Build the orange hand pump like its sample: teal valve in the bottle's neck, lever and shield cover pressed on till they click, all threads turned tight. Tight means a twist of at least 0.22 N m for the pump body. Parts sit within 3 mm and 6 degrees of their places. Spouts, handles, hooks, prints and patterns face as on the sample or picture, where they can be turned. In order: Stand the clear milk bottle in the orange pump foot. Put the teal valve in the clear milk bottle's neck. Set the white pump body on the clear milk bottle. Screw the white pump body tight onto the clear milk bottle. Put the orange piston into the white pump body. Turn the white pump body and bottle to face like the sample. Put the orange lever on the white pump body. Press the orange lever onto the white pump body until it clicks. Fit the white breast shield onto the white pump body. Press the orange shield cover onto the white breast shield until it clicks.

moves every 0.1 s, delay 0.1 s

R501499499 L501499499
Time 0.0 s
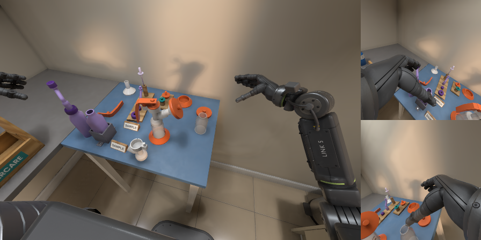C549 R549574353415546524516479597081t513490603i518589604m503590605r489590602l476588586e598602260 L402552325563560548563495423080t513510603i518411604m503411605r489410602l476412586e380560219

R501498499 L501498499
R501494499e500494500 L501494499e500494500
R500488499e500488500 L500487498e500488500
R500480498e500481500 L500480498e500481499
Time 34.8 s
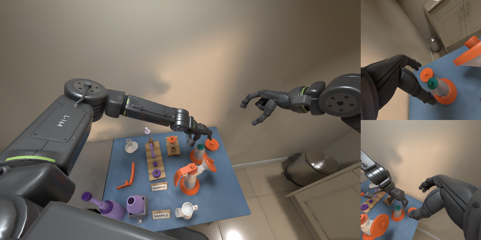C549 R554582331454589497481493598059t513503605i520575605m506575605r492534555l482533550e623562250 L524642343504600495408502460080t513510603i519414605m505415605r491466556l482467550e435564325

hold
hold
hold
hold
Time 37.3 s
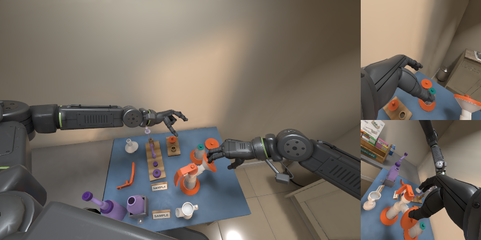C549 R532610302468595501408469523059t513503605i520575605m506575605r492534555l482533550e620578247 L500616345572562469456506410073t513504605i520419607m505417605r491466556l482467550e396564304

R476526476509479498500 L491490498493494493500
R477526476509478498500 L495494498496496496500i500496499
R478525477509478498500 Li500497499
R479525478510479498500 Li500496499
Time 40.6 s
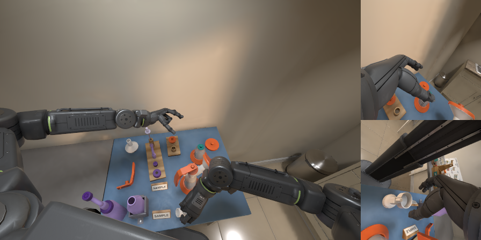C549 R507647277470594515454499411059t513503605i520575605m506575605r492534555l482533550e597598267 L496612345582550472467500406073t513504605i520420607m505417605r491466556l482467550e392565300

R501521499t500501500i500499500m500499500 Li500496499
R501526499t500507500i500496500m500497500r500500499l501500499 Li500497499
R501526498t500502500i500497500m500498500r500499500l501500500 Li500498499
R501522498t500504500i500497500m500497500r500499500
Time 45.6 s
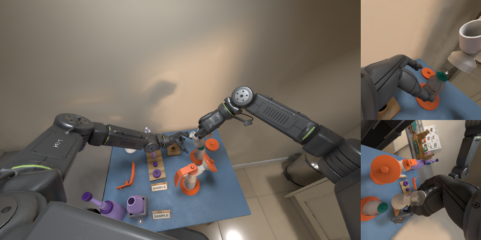C549 R523618338472592526423494437036t512515604i520563605m505564605r491535547l482535542e595575284 L511656347582550471466500406072t513504605i519421607m505417605r491466556l482467550e420584313

R505524506502497496500e490500506 Li500497499
R503513501e494502504
hold
hold
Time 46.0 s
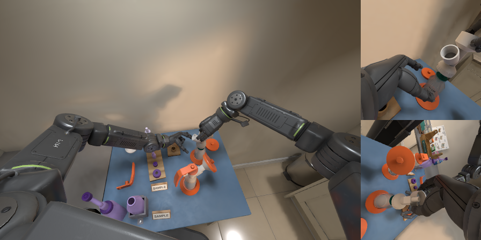C549 R525627341476593527426501432036t512515604i520563605m505564605r491535547l482535542e591573287 L511656347582550471466500406073t513504605i520420607m505417605r491467556l482467550e420584313

Li500497499
Li500496499
Li500497499
Li501496499
L500500498i501497499
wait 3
L509505496500499500500i500497499
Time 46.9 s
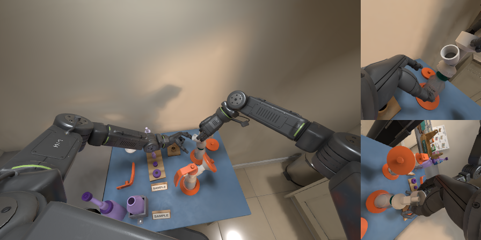C549 R525627341477593527426501432036t512515604i520563605m505564605r491535547l482535542e591573287 L511656347582550471466500406073t513504605i520420607m505417605r491466556l482467550e420584313

L518511492t500498500i500495498m500503500
L526516489t500496500i500500498m500506500
L528517489t500496500i500503498
L526515489t500496500
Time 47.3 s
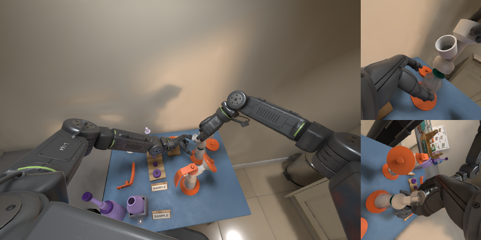C549 R526627341477593527426501432036t512515604i520563605m505564605r491535547l482535542e591573287 L516659346582549471467500406070t513502605i520419607m505420605r491466556l482467550e423589312

L521512491t500495500i500496499m500503500e518514497
Lt501481499i500503501m500510499r500499498l500500498e512508499
L505502497t500498500i500503500m500502500r500499500l500501500
L501500499t500504500i500503500m500498501l500500501
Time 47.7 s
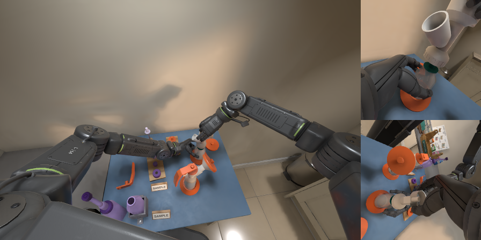C549 R525627341476593527426501432036t512515604i520563605m505564605r491535547l482535542e591573287 L523664343582550471467500406053t513491605i520422606m505428605r491466555l482467549e429594311

Lt499502500i500499500m500500501r500500501l500500501
Lt500502499i500503499m501500500
Lt500502500i500503500m501500500
Li500503500m500499500
Lt500503500i500505500
Li500504500
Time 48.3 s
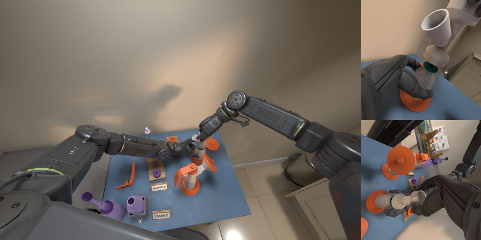C549 R525627341476593527426501432036t512515604i520563605m505564605r491535547l482535542e591573287 L524664343582550471467500406058t513497605i520427605m506425605r492466556l482467550e429595310

Lt500501500i500504500
Lt500501500i500505500
hold
Li500505500
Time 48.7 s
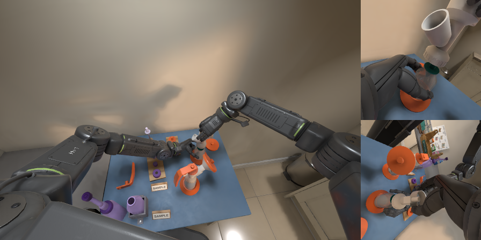C549 R525627341476593527426501432036t512515604i520563605m505564605r491535547l482535542e591573287 L524664343582550471467500406057t513498605i520432606m505425605r492466556l482467550e429594310

Li500505500
Li500505500
Lt500492500i500504499m500504499
Lt501474498i499510498m500512498r500500498l500500498
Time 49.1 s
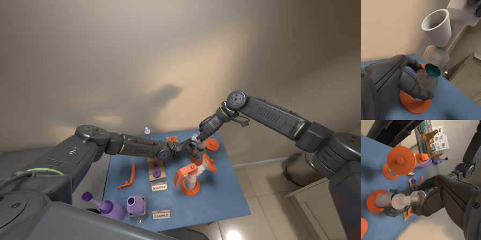C549 R525627341476593527426501432036t512515604i520563605m505564605r491535547l482535542e591573287 L524664343582550471467500406055t512499605i520436606m505425605r492466556l482467550e429594310

Lt503459492i498517495m500519496l501500498
Lt503459491i498521494m500517496r500500497
Lt504459488i497527492m500518495l501499498
Lt504459488i497528492r500500498
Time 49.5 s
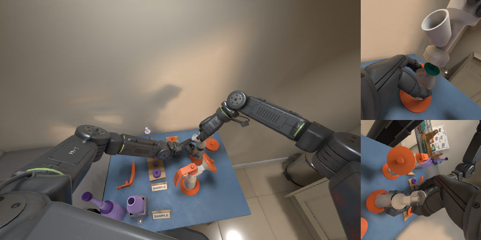C549 R525627341476593527426501432036t512515604i520563605m505564605r491535547l482535542e591573287 L524664343582550471467500406045t512492605i520435605m505433604r492466554l482467548e429594311

Lr500500498l500500498
Lr500500498l500500498
L500499498
Lt505458487r500500498l500500498
hold
L501501500
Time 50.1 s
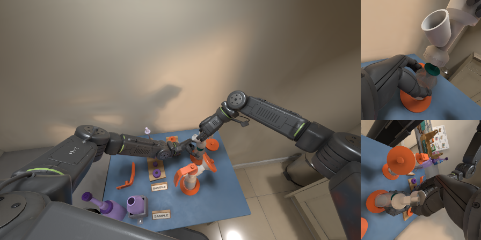C549 R525627341476593527426501432036t512515604i520563605m505564605r491535547l482535542e591573287 L524664343582550471467500406044t512492605i520437606m506435604r492466550l482466545e429594310

L501503502m499516495r500499498l500499499
L501505502
L501505500
L501504499
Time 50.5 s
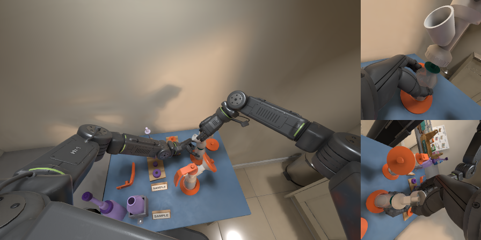C549 R526627342477593527426501432036t512515604i520563605m505564605r491535547l482535542e591573287 L524665344582549471467500406044t516492605i520436606m505435604r492465548l482466544e431594311

Lt500459487i498527491m500515496r500499499l500499499
hold
Lt498459487
L500503498501500501500
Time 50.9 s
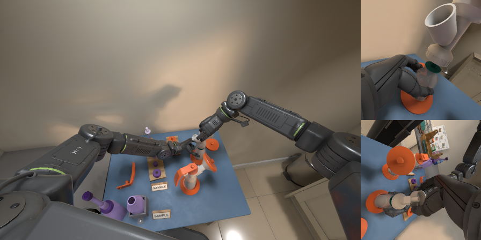C549 R526627342477593527426501432036t512515604i520563605m505564605r491535547l482535542e591573287 L524665344582549471467500406044t517493605i522437606m506436604r492464547l482465543e432595312

hold
hold
hold
R499507500498500499500
R499514501496500498500 L501504498
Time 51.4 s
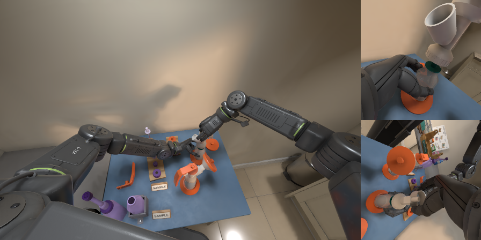C549 R526627342477593527426501432036t512515604i520563605m505564605r491535547l482535542e591573287 L524665344582550472467500406044t517493605i522437606m506436604r492464547l482465543e431595311

R499517501496500498500 L500505498t496458487m499514496
R499515501498501499500
R500510500499507499500
R500505499500514500500
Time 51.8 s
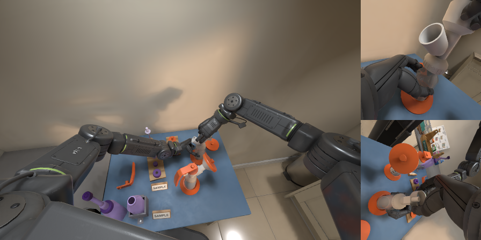C549 R525633342478595523426500433036t512515604i520563605m505564605r491535547l482535542e588575289 L524666344582550472467500406044t517493605i522437606m506436604r492464547l482465543e432595312

R500501498500519500500
R499500498500521501500
R499500499500522500500e515497491
R499500499500522500500
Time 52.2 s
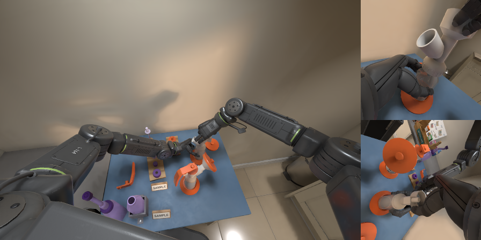C549 R525634342483595526416500445036t512514604i520563605m505564605r491535547l482535542e592577286 L524666344582550472467500406044t517493605i523437606m506436604r492464547l482465543e432595312

R499500499500521500500 L501505498t495458487
R500500499500520501500
R500500500500514501500 L500505498
R500500500
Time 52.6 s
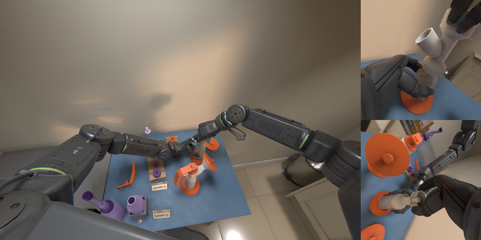C549 R525634342490595530405500469036t512514604i520562605m505564605r491535547l482535542e597575283 L524666345582550472467500406044t516493605i523437606m506436604r492464547l482465543e432595312

hold
hold
Lt494458487
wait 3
R500500501t504522496m500490498r500501499
hold
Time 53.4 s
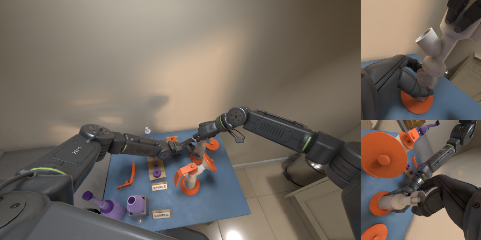C549 R525634342492595530402499478036t511514604i520563605m505564605r491535547l482535542e597575282 L524666345582550472467500406044t515493605i523437606m506436604r492464547l482465543e432595312

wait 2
Rt501511498i499494499m500495499
Rt500500499i500499500m500499500
Rt500499500i500501500m500501500 Lt494458487m500513496
Rt500499500i500502500m500502500
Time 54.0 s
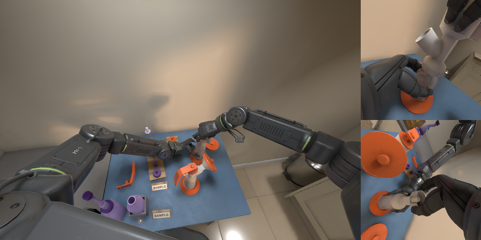C549 R525634343492595531402499478038t512514605i520563605m506564605r491536547l481535542e597575283 L524666345582550472467500406043t515493605i523437606m506436604r492464547l482465543e432595312

Rt500499500i500502500m500502500
Rt500498500i500503500m500503500
Rt500493500i500508500m500507500r500499503l500499503
Rt500494500i500506500m500505500l500499502
Rt500496500r500498506l501498505
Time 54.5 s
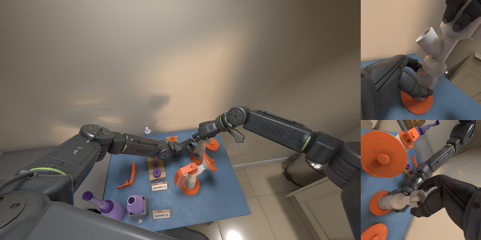C549 R525634343492595530402499478045t512510605i520568605m506569606r491536547l481535543e597575282 L524666345582550472467500405043t514493605i523437606m507436604r492464547l482465543e432595312

Rt500499500r500500504l501498503
R500499498499502501500t500495500i500505500m500505500r500500502l501499504
R501497495496504503500t500490500i499511500m500511500r500500502l500500503
R501495492494506505500t500485499i499512500m500515500
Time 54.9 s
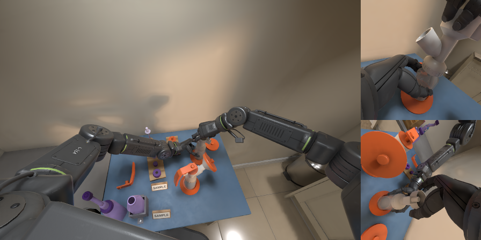C549 R525634342492595530402498479057t512504605i520574605m506574606r491535552l482533548e597575282 L524666345582550472467500405043t514493605i523437606m507436604r492464547l482465543e432595312

R502494491493507506500t500487498i499511499m500514499
R499494489491509507500i500508499r500500502e507499494
R493495487489511510500m500504500e506502494
R487495487487512512500
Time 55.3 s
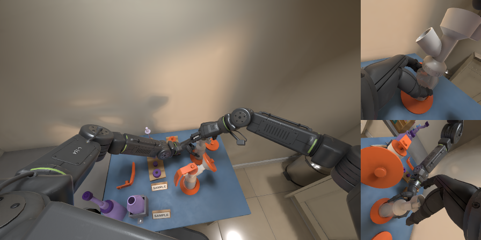C549 R525632339487597522401489489081t512490603i520588604m506589605r491534555l482533550e600575280 L524666345582550472467500405043t514493605i523437606m507436604r492464547l482465543e432595312

R482495488487510514500r500499501
R478495492487507512500
R475497495487502508500t500501501
R472499501490499504500
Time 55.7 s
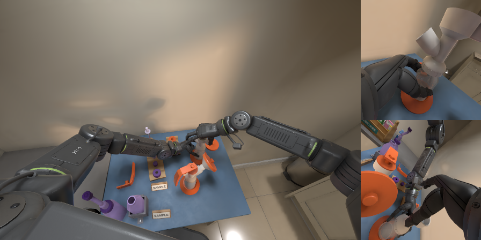C549 R519630335476596510403476502081t513488602i520589604m506590606r491534556l482533550e600578279 L524666345582550472467500405043t513493605i523437606m508436604r492464547l482465543e432595312

R471500506494498501500t498504501 Lt497458487i494527491m498513497
R473500512
R477500517t494506502
R483500521t492504501
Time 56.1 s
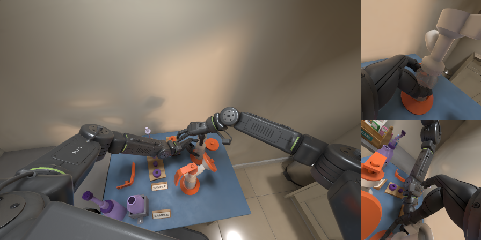C549 R508630337473596501404473504081t519489603i520589604m506590606r491533556l482533550e593580284 L524665345582550472467500405043t513492604i521436606m506435605r492464547l482465543e432595312

R489500524t490502500e476499514 Lt497460488m499515496
R497499525t489499499
R504499525t491496498
R511500523t494493497
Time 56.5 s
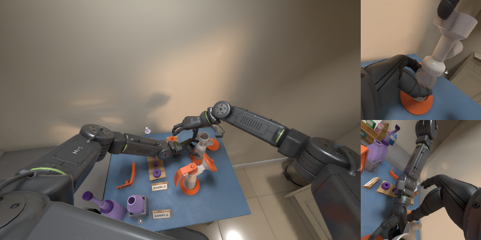C549 R505630344473596500404473504080t511497605i520589604m506590606r491533556l482533550e585580289 L525666345582550472467500406043t513492604i521436606m506435605r492464547l482465543e432595312

R517500520t497492496
R521500515t500490496 L499505498
R524500510t502492497
R525500503t502496499
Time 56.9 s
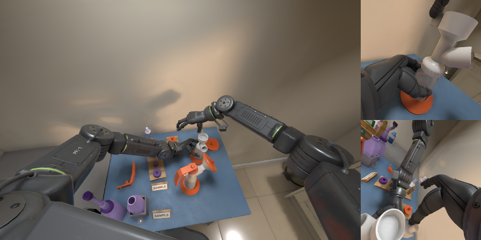C549 R510630351473596501404473504081t508491602i520589604m506590606r491533556l482533550e581580290 L524666345582550472467501406043t513492604i521436606m506435605r492464547l482465543e432595312

R525500497
R523500491t503499500
R521500486t502499499e522498488
R517501481e523497487
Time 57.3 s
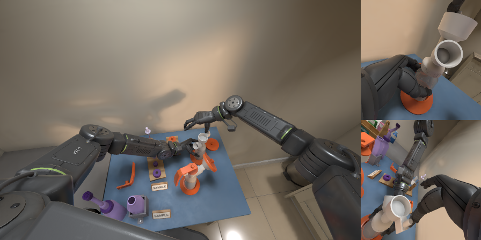C549 R518630350473596501404473504081t510490602i520589604m506590606r491533556l482533550e586580288 L524666344582550472467501406043t513492604i521436606m506435605r492464547l482465543e432595312

R512501477t499499499
R505501475t503499500 Lt499460487
R499500475t500499500
R492500476t504499501
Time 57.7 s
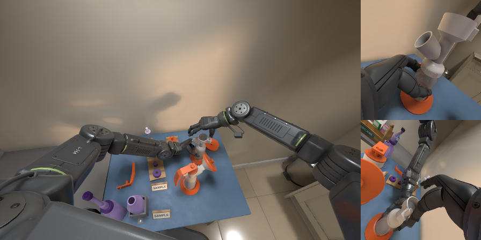C549 R522631342473596502404473504081t510489601i520589604m506590606r491533556l482533550e594580283 L524666345582550472467501406044t512492604i521436606m506435605r492464547l482465543e432595312

R487500479t500500501
R482501483t503501501
R478500488t501502501
R476500494t500502501
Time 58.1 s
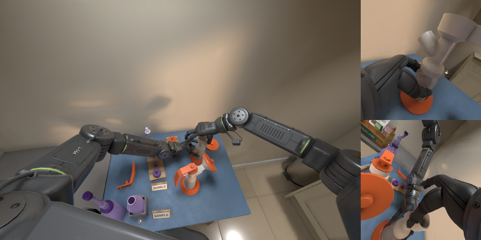C549 R517631336473596501404473504081t510488602i520589604m506590606r491533556l482533550e597580280 L524666345582550472467501406044t512492604i521436606m506435605r492464547l482465543e432595312

R475500499e487499511
R476500506t501503501e483499513 Lt500459488
R478500511t499503501e480500514
R482501517e478502513
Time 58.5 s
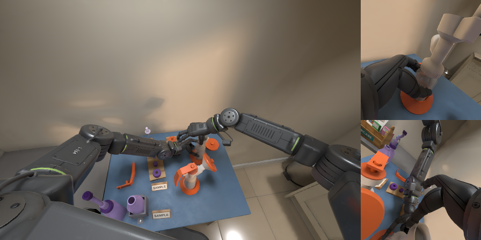C549 R509631336473596501404473504081t511488602i520589604m506590606r491533556l482533550e593580284 L524666345582550472467501406044t513492604i521436606m506435605r492464547l482465543e432595312

R487501520t500503501e478501513
R492500518t499503501e482501510
R496500511
R499499505t499502500
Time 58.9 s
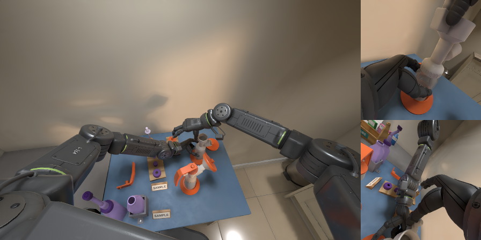C549 R504631342473596501404473504081t512490603i520589604m506590606r491533556l482533550e586580288 L524666345582550472467501406044t513492604i521436606m506435605r492464547l482465543e432595312

Rt498502500
hold
R500500500t499500500
R500494499t500503502i500492501m500494500
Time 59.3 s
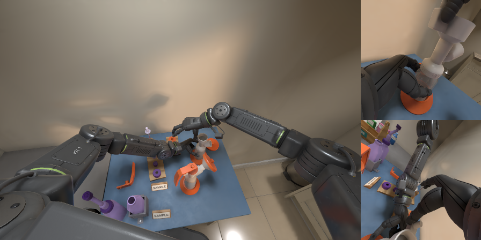C549 R504631343473596501404473504081t512492603i520589604m506590606r491533556l482533550e585580288 L524666345582550472467501406044t513492604i521436606m506435605r492464547l482465543e432595312

R500484497t500509501i500486501m500488499
R503479496502496500500t500509501i500486501m500489500
R508483496505490499500t500510500i500495500m500489500
R512491497508484499500t500503500i500496500m500495500
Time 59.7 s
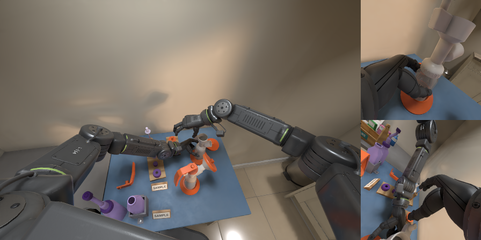C549 R505626342473596502404473501065t512500605i520576605m506579605r491533556l482533550e586578288 L524666345582550472467501406043t513492604i521436606m506435605r492464547l482465543e432595312

R515498499510482498500t500504500m500495500
R516501500510481498500t500503500i500498500m500499500r500500499
R516503500510481498500t501511500i500496500m500496500r500500498l501500499
R516503500510481498500t500499500i501500500m500499500r500501500l501500500
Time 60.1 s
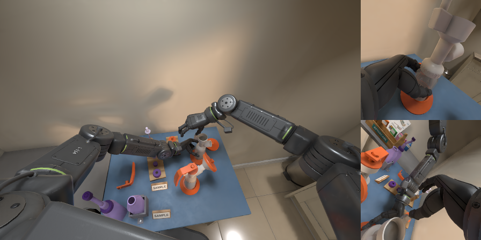C549 R510625342474596508406476477056t512505605i520573605m506574605r491533556l482533550e587578288 L524666345582550472467501406044t513492604i521436606m506435605r492464547l482465543e432595312

R515503500510481498500t500507500i500495500m500495500r500501499e496496504 Lt501459488m499515495
R515503500510481498500t500497500i500501500m500501500r500500501
R516503501510481498500m500501500
R516503500510481498500
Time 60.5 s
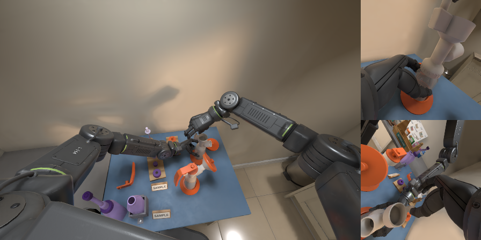C549 R515626342474595513413483453050t513509605i520571605m506571605r492534555l483533550e586577289 L524666345582550472467501406043t513492604i521436606m506436604r492464547l482465543e432595312

R516502500510481497500e498490505
R516502500510481497500e499485506
R516503501510481497500e498483507
R515506501509482498500e497486506
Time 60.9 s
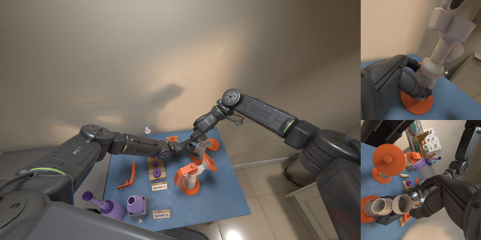C549 R521627343472594519426492433053t513506605i520572605m506573605r492534556l483533550e586574290 L524666345582550472467501406043t513492604i521436606m506436604r492464547l482465543e432595312

R514513500508484498500e496490505
R510518500506488499500e494497504
R506521500e493504502
R502518500
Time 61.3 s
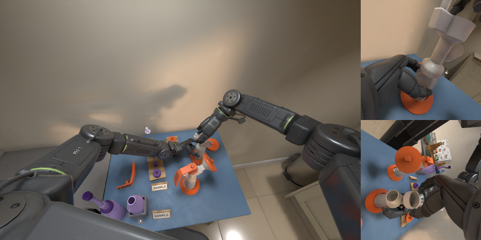C549 R525632343470593523440500420053t513506605i520572605m506573605r492533556l483533550e585571292 L524666345582550472467501406043t513492604i521436606m506436604r492464547l482465543e432595312

R501511499
hold
hold
Rt500504500i500495500m500495500
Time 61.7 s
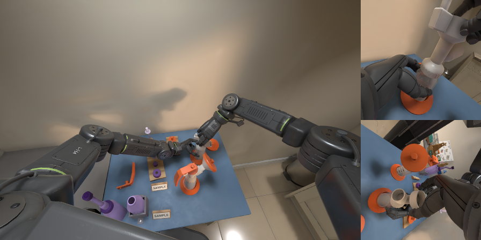C549 R526635343470593523441501420053t513506605i520572605m506573605r492533556l483533550e584573292 L524666345582550472467501406043t513492604i521436606m506436604r492464547l482465543e432595312

hold
Rm500495500
Rt500504500i500495500m500495500
Ri500495500m500495500
Rt500504500i500495500m500495500
Rt500504500i500499500m499500500
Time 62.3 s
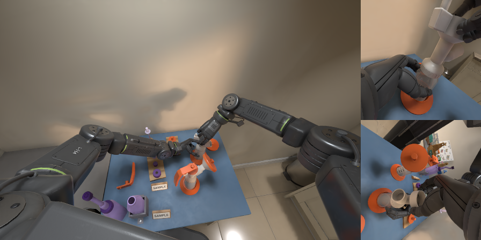C549 R525635343470593523440501420041t513512605i520565606m506565605r492533556l483533550e584573292 L524666345582550472467501406043t513492604i521436606m506436604r492464547l482465543e432595312

Rt500503499i500498499m500498499
Rt500511498i499494499m500494498r500500498l500500499
Rt501518496i499489498m500489497l500500498
R500499500500504500500t501520496i499489498r500500497
R501499500500511500500t502521496i499488498m499488497l500500498
R501499500501517500500i499488498r500500498l500500498
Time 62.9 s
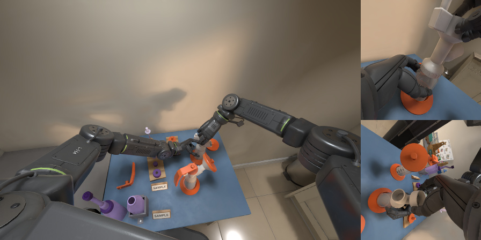C549 R525636343470593523440501420037t513514604i520564605m505564605r492533554l482533548e584573292 L524666345582550472467501406043t513492604i521436606m506436604r492464547l482465543e432595312

R501499499501521500500r500500498
R501499499500522500500r500500498l501500498
R500499499500523501500e518494491
R500499499500523501500m500488497r500500498l500501498
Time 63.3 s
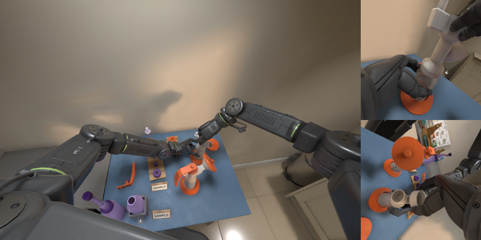C549 R526635343478593530421501438037t511514604i521564605m505564605r492533551l482533546e590573288 L524666345582550472467501406043t513492604i521436606m506436604r492464547l482465543e432595312

R500499499501523500500
R500499499501523500500
R500499499501523500500t505520495i498488498r500501498l500501499
R500499499500523500500 L499505497
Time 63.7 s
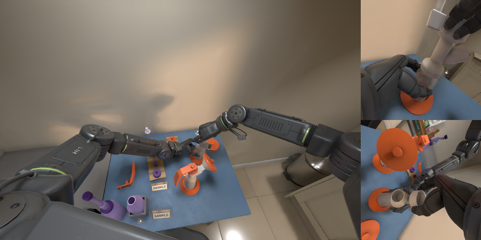C549 R526635343485593535409501459037t512514605i521564605m505564605r492533549l482534544e596570285 L524666345582550472467501406043t513492604i521436606m506436604r492464547l482465543e432595312

R500499499500523500500
R499499499501523500500 L499506497
R499499499501523500500e500476505
R499499500501523500500
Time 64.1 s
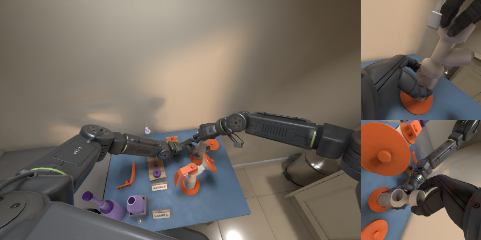C549 R526636343495593537401501485037t513515604i521564605m505564605r492534548l482535543e599566284 L524666344582550472467501406044t513492604i521436606m506436604r492464547l482465543e432595312

R500499499500522500500r500501499l500500499
R499499498500522501500 L499505498
R499499498500522501500
R500499500501519501500
